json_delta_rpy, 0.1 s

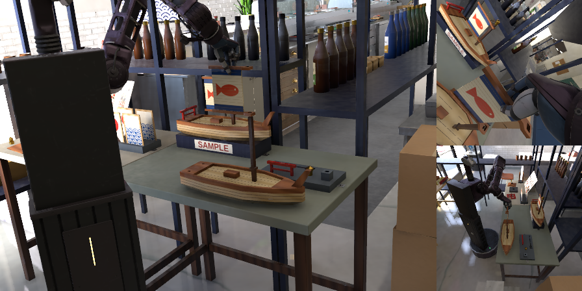R -37 -511 413, -17 -18 -97, 58 -81 5, 0, tips 13 30 104, 20 44 105, 5 42 105, -9 36 47, -18 35 43. Base. Camera -1334 80 629, 88 -36 -30, -40 -91 -8

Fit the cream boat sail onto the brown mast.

{"arm": {"position": {"x": 0.1, "y": 0.0, "z": -2.1}}}
